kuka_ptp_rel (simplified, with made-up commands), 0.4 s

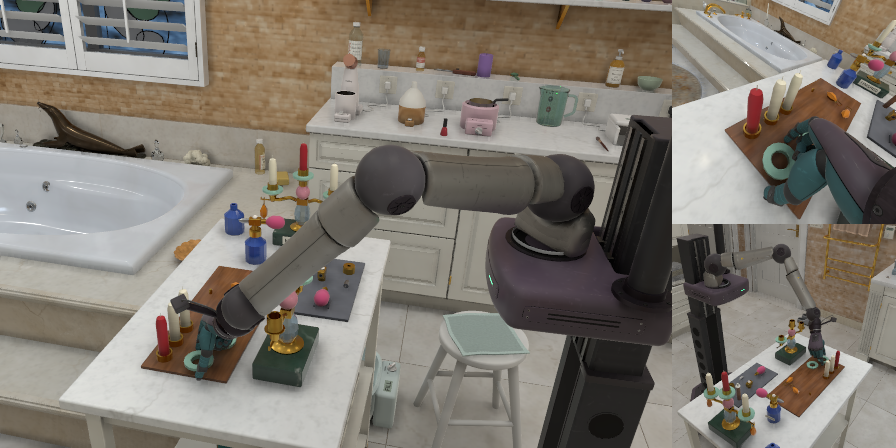R joints -36 79 -28 70 -31 25 136, 688 103 844, 31 12 -94, 36 -93 0, 50, tips 15 2 124, 15 91 126, 6 43 74, -10 40 66, -21 39 59. Torso joints 820. Base. Camera 311 981 1602, 12 -89 -44, -99 -15 4

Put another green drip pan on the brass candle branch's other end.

PTP_REL {A1 0.05, A2 0.19, A3 0.17, A4 -0.26, A5 -0.24, A6 0.15, A7 0.25}
GRIP(42.0)
SET_thumb({thumb_x 0.0, thumb_y 5.8, thumb_z 0.0})
SET_index({index_x 0.0, index_y -4.3, index_z 0.0})
